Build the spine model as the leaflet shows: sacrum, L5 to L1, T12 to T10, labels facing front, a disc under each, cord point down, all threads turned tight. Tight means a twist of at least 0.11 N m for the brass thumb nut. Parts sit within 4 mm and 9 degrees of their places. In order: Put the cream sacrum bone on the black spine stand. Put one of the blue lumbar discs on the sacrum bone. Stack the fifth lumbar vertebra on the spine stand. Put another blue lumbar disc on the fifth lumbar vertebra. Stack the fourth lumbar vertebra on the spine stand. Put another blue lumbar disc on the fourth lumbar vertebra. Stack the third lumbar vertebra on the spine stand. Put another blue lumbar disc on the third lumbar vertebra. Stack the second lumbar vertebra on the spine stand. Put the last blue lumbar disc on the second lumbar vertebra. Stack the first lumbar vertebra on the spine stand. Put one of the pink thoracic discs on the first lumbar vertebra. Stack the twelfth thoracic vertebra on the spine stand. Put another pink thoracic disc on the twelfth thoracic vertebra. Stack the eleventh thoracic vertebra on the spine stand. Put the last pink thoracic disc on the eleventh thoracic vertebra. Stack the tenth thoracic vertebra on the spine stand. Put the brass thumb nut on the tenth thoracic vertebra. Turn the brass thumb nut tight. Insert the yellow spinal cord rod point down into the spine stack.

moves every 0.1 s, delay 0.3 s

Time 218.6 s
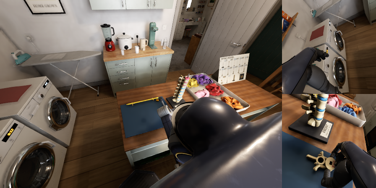C545 R558668359493596528596500527018t517524606i517570607m506544567r490540560l479540554e551633260 L359565263500600500564500423096t515512623i521394624m504394625r487393622l472396602e381563182 E460545

R505465506
R505464507r499501499l500501499e419503532
R507461508500499500500e418493545
R510456510e437484555
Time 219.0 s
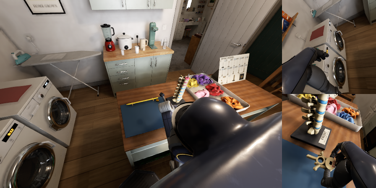C545 R559654361492596528596500528019t517524606i517570607m506545563r491541558l479541552e536636267 L359565263500600500564500423096t515512623i521394624m504394625r487393622l472396602e381563182 E460545

R511452511r500501499
R511450512500499500500
R510450512
R510450512500499499500e484463556
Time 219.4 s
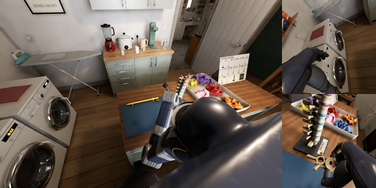C545 R562638364491596528596500529019t517524606i517570607m506545563r490541557l478542551e512632283 L359565263500600500564500423096t515512623i521394624m504394625r487393622l472396602e381563182 E460545

R510450512
R511450512501498500500
R514452514
R518455517500499500500
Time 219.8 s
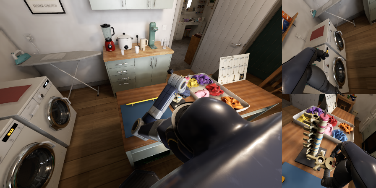C545 R566616369491596527595500530019t517524606i517570607m506545563r490542556l478542551e501619309 L359565263500600500564500423096t515512623i521394624m504394625r487393622l472396602e381563182 E460545

R525464523500499500500
R532474528501498500500
R537487531
R538498531501499500500
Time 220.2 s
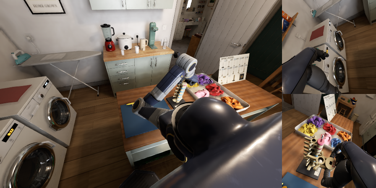C545 R574592377491596527595500532019t517524606i517570607m506545563r490542556l478542551e507597333 L359566263500600500564500423096t515512623i521394624m504394625r487393622l472396602e381563182 E460545

R530505525
R520506516
R509505508
hold
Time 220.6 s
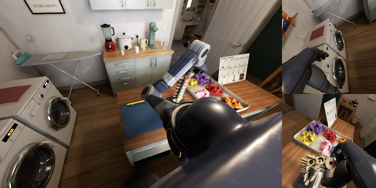C545 R589587390490596527594500534019t517524606i517570607m506545563r490542556l478542551e518589341 L359565263500600500564500423096t515512623i521394624m504394625r487393622l472396602e381563182 E460545

hold
hold
hold
hold
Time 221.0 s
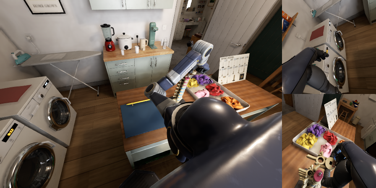C545 R592589393490596527594500534019t517524606i517570607m506545563r490542556l478542551e520589341 L359565263500600500564500423096t515512623i521394624m504394625r487393622l472396602e381563182 E460545

R493501500502501501500
R486502501504503502500
R485505501504503501500
R489507501503502501500
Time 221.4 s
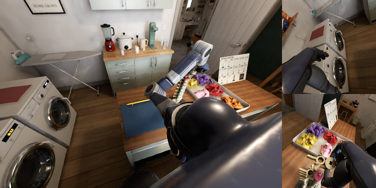C545 R591589393490595529594500533019t517524606i517570607m506545563r490542556l478542551e519589341 L359565263500600500564500423096t515512623i521394624m504394625r487393622l472396602e381563182 E460545

R494507500502501501500
R499507499
hold
hold
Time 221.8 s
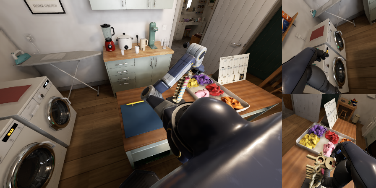C545 R586591394489594533595500530019t517524606i517570607m506545563r490542556l478542551e515592339 L359566263500600500564500423096t515512623i521394624m504394625r487393622l472396602e381563182 E460545

hold
R501504499e497500499
R501508499e496502498
R501510499
